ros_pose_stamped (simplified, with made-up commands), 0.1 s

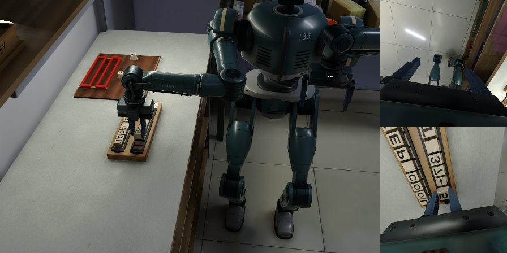R 413 -448 898, 1 -1 -100, -6 100 -1, 24. L 398 121 1069, 0 0 -100, 0 -100 0, 110. Base. Camera 1467 -58 1790, -77 -16 -62, -19 98 -1
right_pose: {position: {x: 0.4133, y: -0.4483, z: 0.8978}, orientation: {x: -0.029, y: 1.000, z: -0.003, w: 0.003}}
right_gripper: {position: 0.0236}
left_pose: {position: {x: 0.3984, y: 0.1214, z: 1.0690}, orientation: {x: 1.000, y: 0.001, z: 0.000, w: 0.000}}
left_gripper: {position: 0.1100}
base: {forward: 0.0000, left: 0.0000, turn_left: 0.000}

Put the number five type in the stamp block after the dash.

right_pose: {position: {x: 0.4132, y: -0.4485, z: 0.8944}, orientation: {x: -0.029, y: 1.000, z: -0.003, w: 0.003}}
right_gripper: {position: 0.0116}
base: {forward: 0.0002, left: -0.0001, turn_left: 0.000}
